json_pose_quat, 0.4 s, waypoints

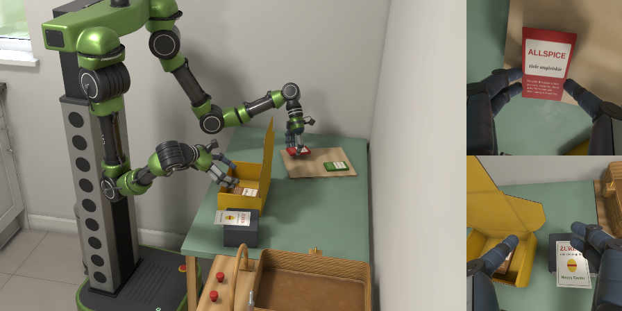R 492 -185 1017, 77 34 -54, 34 -94 -10, 70, tips 0 -44 145, 12 43 147, -12 43 147. L 584 355 845, 0 0 -100, 58 -81 0, 52, tips 0 34 145, 12 -35 146, -12 -36 146. Base. Camera 954 -1569 1905, -27 83 -49, 95 32 1
{"right": {"position": [0.492, -0.185, 1.017], "rotation": [0.126, -0.869, -0.127, -0.461], "gripper": 0.070, "thumb": [0.000, -0.044, 0.145], "index": [0.012, 0.043, 0.147], "middle": [-0.012, 0.043, 0.147]}, "left": {"position": [0.584, 0.355, 0.845], "rotation": [0.000, -0.952, -0.306, 0.002], "gripper": 0.052, "thumb": [0.000, 0.034, 0.145], "index": [0.012, -0.035, 0.146], "middle": [-0.012, -0.036, 0.146]}, "base": [0.000, 0.000, 0.000]}

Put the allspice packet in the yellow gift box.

{"right": {"gripper": 0.069}, "left": {"position": [0.584, 0.354, 0.870], "gripper": 0.038, "thumb": [0.000, 0.021, 0.142], "index": [0.012, -0.023, 0.144], "middle": [-0.012, -0.024, 0.144]}}
